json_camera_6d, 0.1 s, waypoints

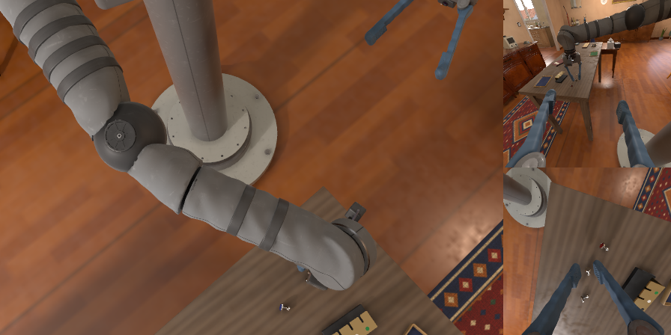R 121 193 847, -1 29 96, 92 38 -11, 26. L 268 -199 763, -52 84 16, -73 -54 41, 124. Camera 904, 0 -28 -96
{"right": {"position": [0.121, 0.193, 0.847], "rotation": [0.395, -0.877, 0.272, 0.919, 0.380, -0.110], "gripper": 0.026}, "left": {"position": [0.268, -0.199, 0.763], "rotation": [-0.433, -0.099, -0.896, -0.734, -0.538, 0.414], "gripper": 0.124}}

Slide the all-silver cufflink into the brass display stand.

{"right": {"position": [0.121, 0.197, 0.861], "rotation": [0.391, -0.882, 0.263, 0.921, 0.374, -0.111], "gripper": 0.026}, "left": {"position": [0.268, -0.199, 0.763], "rotation": [-0.433, -0.099, -0.896, -0.734, -0.539, 0.414], "gripper": 0.124}}
